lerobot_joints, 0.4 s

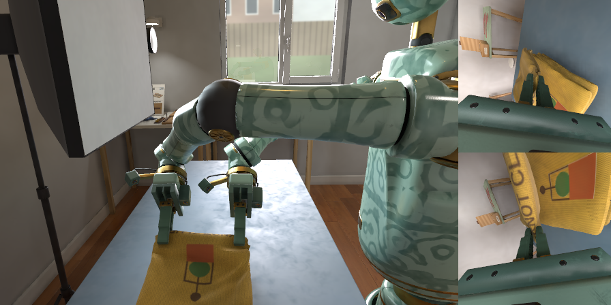R joints 81 5 -93 89 109 -41 66, 391 207 128, -19 80 -57, 16 -55 -82, 8. L joints 105 6 -129 62 150 -142 -58, 532 247 131, -26 77 -58, 18 -55 -81, 8. Torso joints 282. Base. Camera 250 676 461, 30 -90 -30, -95 -31 -2
{"right_j1.pos": 81.2, "right_j2.pos": 5.3, "right_j3.pos": -92.5, "right_j4.pos": 89.2, "right_j5.pos": 108.7, "right_j6.pos": -40.6, "right_j7.pos": 65.6, "right_grip.pos": 7, "left_j1.pos": 104.8, "left_j2.pos": 6.4, "left_j3.pos": -129.5, "left_j4.pos": 62.3, "left_j5.pos": 149.8, "left_j6.pos": -141.6, "left_j7.pos": -57.5, "left_grip.pos": 7, "t1.pos": 281.6, "forward.pos": 0.0, "left.pos": 0.0, "turn_left.pos": 0.0}

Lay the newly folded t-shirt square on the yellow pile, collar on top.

{"right_j1.pos": 78.7, "right_j2.pos": 7.7, "right_j3.pos": -92.4, "right_j4.pos": 89.4, "right_j5.pos": 109.1, "right_j6.pos": -40.8, "right_j7.pos": 62.1, "right_grip.pos": 6, "left_j1.pos": 101.4, "left_j2.pos": 3.2, "left_j3.pos": -128.9, "left_j4.pos": 56.5, "left_j5.pos": 148.7, "left_j6.pos": -141.6, "left_j7.pos": -58.7, "left_grip.pos": 6, "t1.pos": 281.6, "forward.pos": 0.0, "left.pos": 0.0, "turn_left.pos": 0.0}
